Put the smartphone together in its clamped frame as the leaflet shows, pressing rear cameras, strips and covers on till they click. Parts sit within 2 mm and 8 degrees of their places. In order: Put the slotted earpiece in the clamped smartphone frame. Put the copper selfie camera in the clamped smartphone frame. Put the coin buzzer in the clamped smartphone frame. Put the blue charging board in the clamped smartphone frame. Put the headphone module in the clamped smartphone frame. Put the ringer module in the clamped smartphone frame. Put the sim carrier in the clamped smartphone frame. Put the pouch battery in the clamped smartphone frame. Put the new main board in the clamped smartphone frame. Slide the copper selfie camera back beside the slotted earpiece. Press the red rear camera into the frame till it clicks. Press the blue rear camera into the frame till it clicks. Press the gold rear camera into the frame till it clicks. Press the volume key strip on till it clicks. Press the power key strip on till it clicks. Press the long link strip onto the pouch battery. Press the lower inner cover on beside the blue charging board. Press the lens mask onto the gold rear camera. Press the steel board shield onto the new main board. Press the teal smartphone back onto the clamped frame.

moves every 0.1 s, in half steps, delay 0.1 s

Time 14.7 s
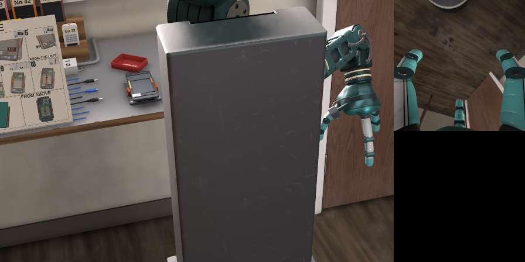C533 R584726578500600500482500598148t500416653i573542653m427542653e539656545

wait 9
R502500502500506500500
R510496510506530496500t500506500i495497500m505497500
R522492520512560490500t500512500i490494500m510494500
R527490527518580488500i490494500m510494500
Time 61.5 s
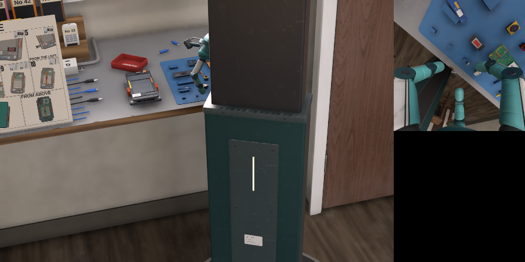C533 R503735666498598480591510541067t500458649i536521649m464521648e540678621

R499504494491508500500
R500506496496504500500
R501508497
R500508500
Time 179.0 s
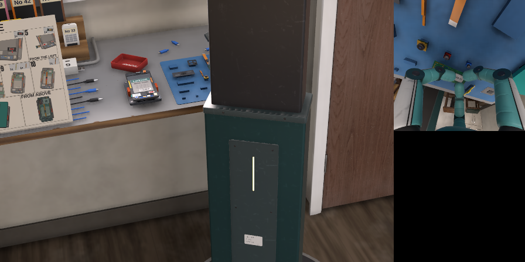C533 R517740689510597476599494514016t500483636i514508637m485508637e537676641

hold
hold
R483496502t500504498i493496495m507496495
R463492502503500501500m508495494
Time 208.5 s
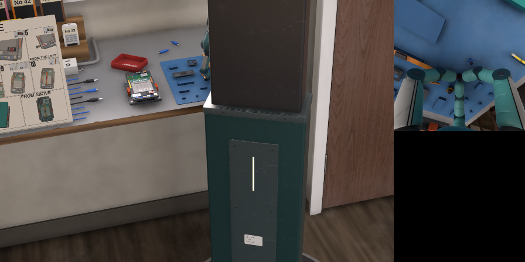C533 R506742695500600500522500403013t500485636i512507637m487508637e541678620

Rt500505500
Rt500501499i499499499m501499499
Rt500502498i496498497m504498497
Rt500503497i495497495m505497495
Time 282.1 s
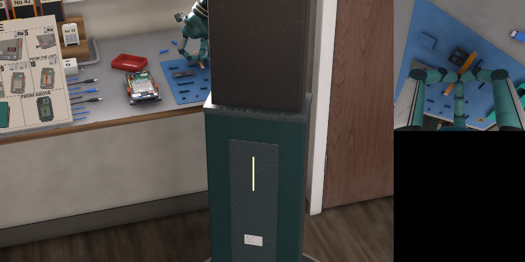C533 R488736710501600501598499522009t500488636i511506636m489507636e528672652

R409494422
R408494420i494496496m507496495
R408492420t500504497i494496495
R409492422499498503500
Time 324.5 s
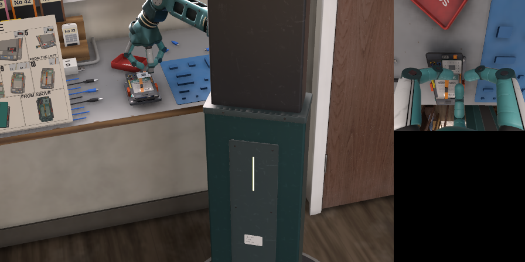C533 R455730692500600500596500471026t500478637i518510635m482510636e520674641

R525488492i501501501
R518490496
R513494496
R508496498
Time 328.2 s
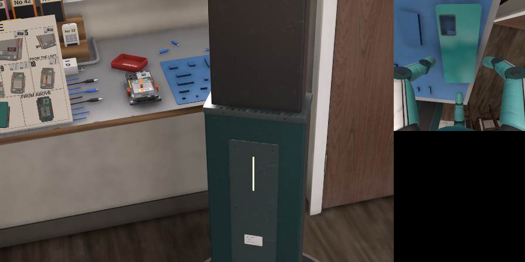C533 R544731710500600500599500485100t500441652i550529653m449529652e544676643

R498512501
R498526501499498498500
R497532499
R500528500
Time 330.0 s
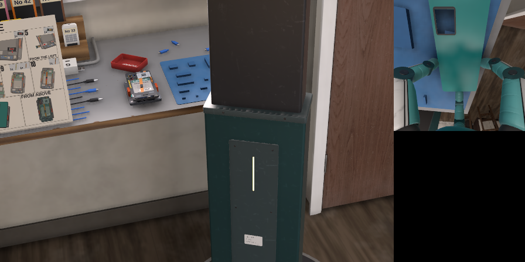C533 R544739710501600500599499485087t500448653i545526653m456526652e544676644

Rt500516498i478487496m523487495
Rt500518497i477487495m522487495
R500498500
R500494500
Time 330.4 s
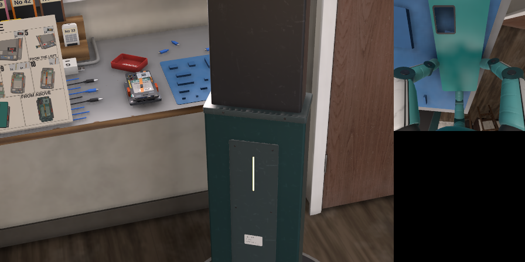C533 R544739710501600500599499485082t500450653i544525652m459524652e544676644

R500490500
R500488500
R500488500
R500488500
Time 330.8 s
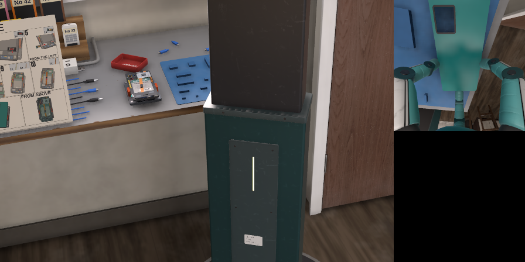C533 R544737710501600500599499485082t500450652i544525652m459524652e544676643

R500492500
hold
hold
R481496493
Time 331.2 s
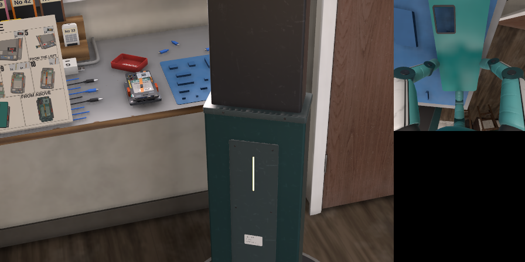C533 R544736710501600500599499485082t500450652i544525652m459524652e544676643

R462492485
R441492475500502500500
R427494468500504500500
R416494465501506502500
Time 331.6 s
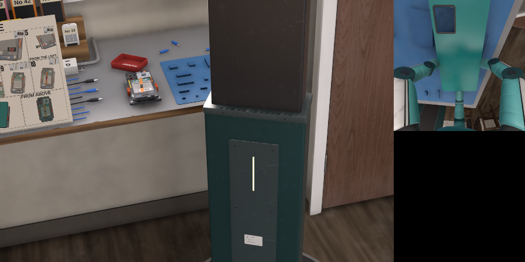C533 R535734706501600500599499484082t500450652i544525652m459524652e542676640

R415494466501506502500
R416494465
R416494465500504500500
R416494463i479486495
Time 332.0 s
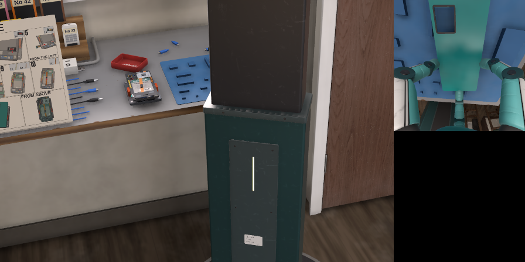C533 R517733699501600500598499481082t500450652i544525652m459524652e539678631

R416494463501504502500i479486495
R416492465501506502500i479486495
R417492462i479486495
R417494462499504503500i479486495
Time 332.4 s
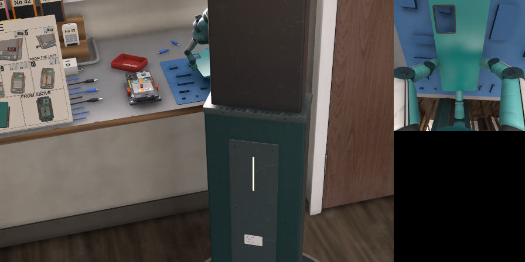C533 R499732691501600500597499478082t500450652i544525652m459524652e538678626

R416494463499504503500i479486495
R415492466501504502500i479486495
R416492465501504502500i479486495
R416494463498506501500i479486495
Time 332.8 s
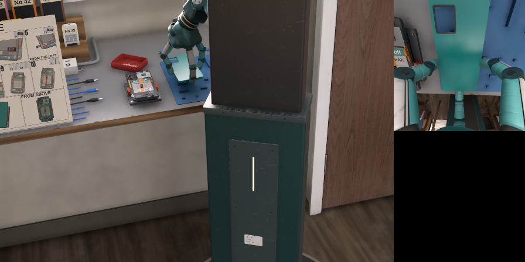C533 R479730683501600500597499474082t500450652i544525652m459524652e537678627

R416494463i479486495
R416492465501504502500i479486495
R418494464501504502500i479485495
R426500467499504503500i480485495
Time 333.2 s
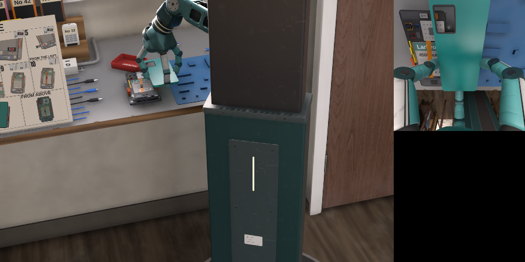C533 R463729676501600500596499471082t500450652i544525652m459524652e532677630

R437506470498504501500i480485495
R455510480i480485495
R474512488i480485495
R491510495501500502500i480485495
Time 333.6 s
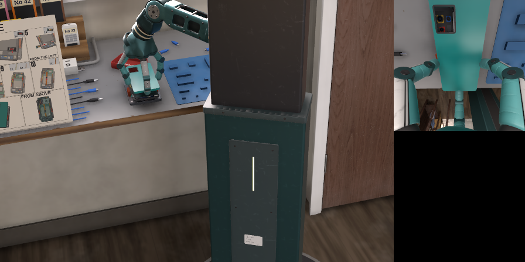C533 R451731671501600499595499469082t500450652i544525652m459524652e524676632

Ri480485495
Ri480485495
Ri480485495
R500500500i480485495
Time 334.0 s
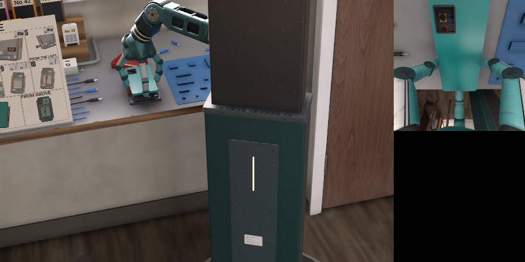C533 R451731670500600500595500469082t500450652i544525652m459524652e524676632

R500506500i480485495
R502514499i480485495
R502514499i480484495
R502508499501500502500i480484495
R500504500i480484495
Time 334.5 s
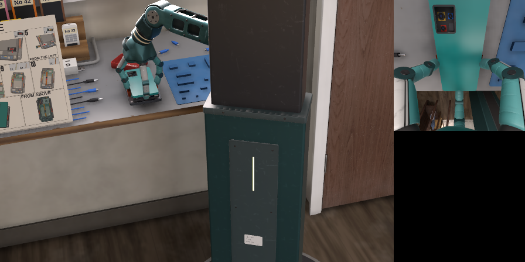C533 R451734670500600500595500469082t500450652i544525652m459524652e525676632

Ri480484495
R500504500i481484496
Rt500513498i485488497m515491497
Rt500504500i495496500m505497500
Rt500499500i501500500m499500500
Rt500499500
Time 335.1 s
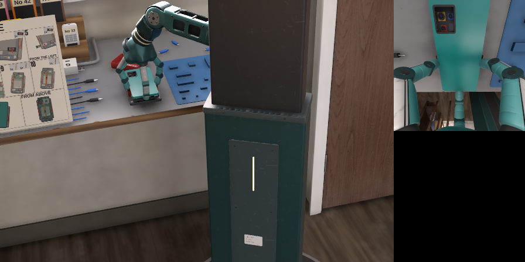C533 R451734670500600501595500469085t500448653i545526652m457525653e525676632

Rt500499500i502501500m499501500
Rt500498500i502501500m499501500
Rt500496500i504502501m495503500
Ri505503501m495503500
Rt500498500m496502500
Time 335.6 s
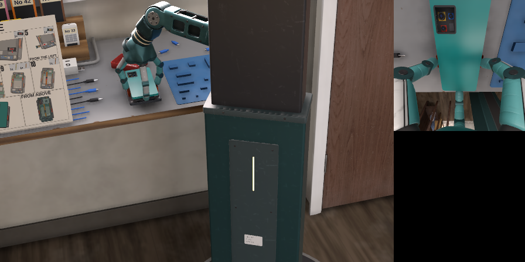C533 R451734670500600501595500469090t500445653i546526652m455526653e525676632

Ri505503501
Rt500501500i502501500
R500496500498500501500i499499500
R500492500t500504500i496497500m505497500
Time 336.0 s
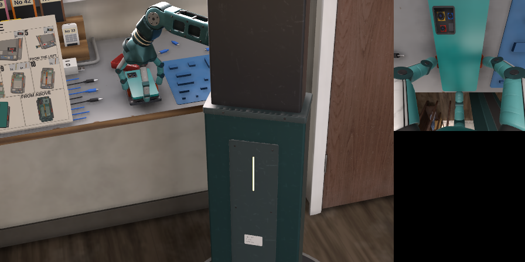C533 R451734670500600500595500469096t500444653i550529653m452528653e525676632

R500486500t500509499i489494499m511493499
R500482500t500499500i499499500m499500500
R500478500t500497500
R500476500i505503500
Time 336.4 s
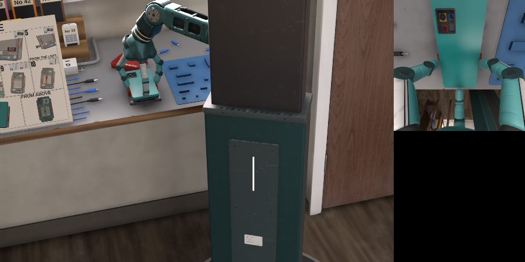C533 R451730670499600500595500469089t500447652i545526653m455526653e525676632

R500484500
hold
hold
R499500503t500503500i498499500m502499500
R498502505t500509500i493496500m507496500
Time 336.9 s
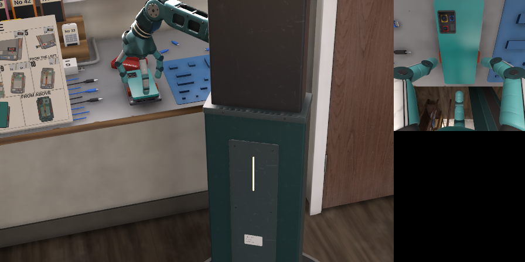C533 R451728670500600500595500469094t500445652i548528653m452528653e525676632

R497504508t500512498i490494499m510494499
R499506512t500512494i490494496m510494496
R496508515t500511489i490494490m510494490
R495510518t500512486i489494486m511494485
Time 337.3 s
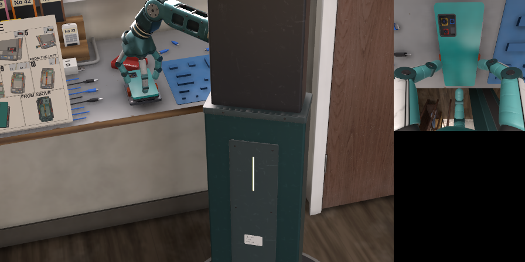C533 R450729672500600499595500469072t500457650i539523651m461522651e524676633

R496510520t500510493i495497498m505497498
R496510520502500499500t500510498i486492496m514492496
R495512518t500497502i498499495m502499496
R495510518t500495500i500500494m500500494
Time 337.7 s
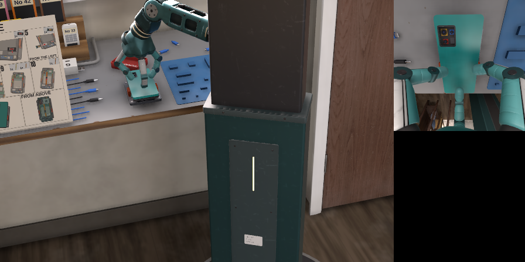C533 R449732676500600500595500469042t500471640i526515643m475515642e521675635

R497508517t500496498i504502496m496502496
R498508514t500503496i498499497m501499497
R498506510t500502498i500500499m500500499
R498504505t500501498
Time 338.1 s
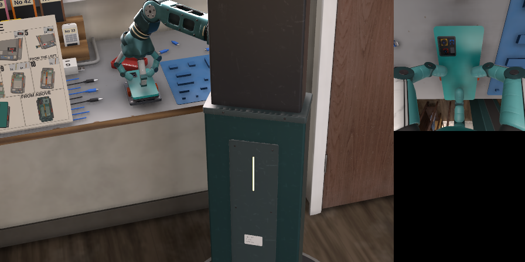C533 R449733679500600500595500469047t500467638i527516637m473515637e520675637

R499506503
R498512501
R500516500
R500516500
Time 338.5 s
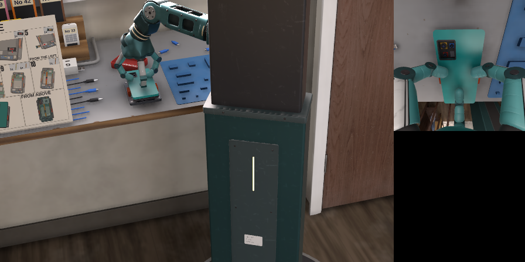C533 R448735680500600500595500469046t500469636i527516636m473515636e520675637

R502516499
R502520499
R502524499t500501501i498499500m502499500
R502528499t500503500i495497499m505497499
